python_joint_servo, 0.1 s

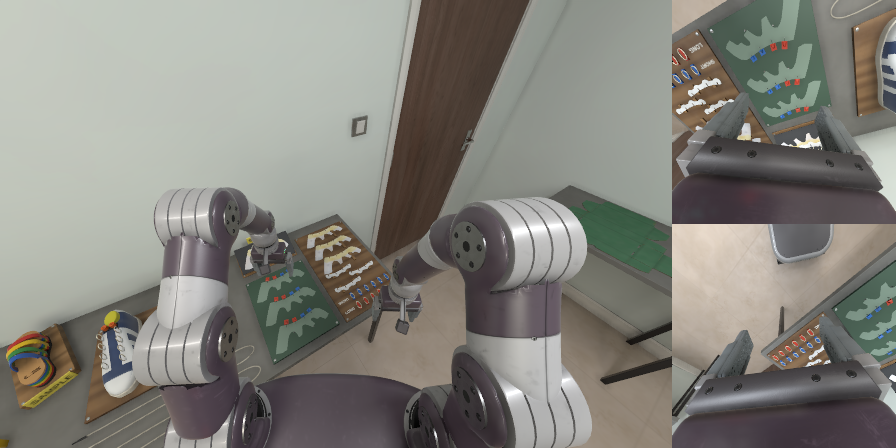R joints -7 7 21 131 0 22 7, 313 -156 247, 0 0 -100, 0 100 0, 94. L joints 4 25 18 99 0 38 -4, 455 214 250, 0 0 -100, 0 100 0, 94. Torso joints 812. Base. Camera 25 2 885, 72 2 -69, 2 -100 0
right.servo_j([-0.129, 0.114, 0.368, 2.284, 0.000, 0.376, 0.129])
right.gripper.move(0.094)
left.servo_j([0.065, 0.428, 0.316, 1.728, 0.000, 0.669, -0.065])
left.gripper.move(0.094)
torso.move(0.812)
base.move(0.000, 0.000, 0.000)

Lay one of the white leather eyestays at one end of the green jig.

right.servo_j([-0.130, 0.114, 0.367, 2.283, 0.000, 0.378, 0.130])
left.servo_j([0.065, 0.429, 0.316, 1.727, 0.001, 0.671, -0.066])
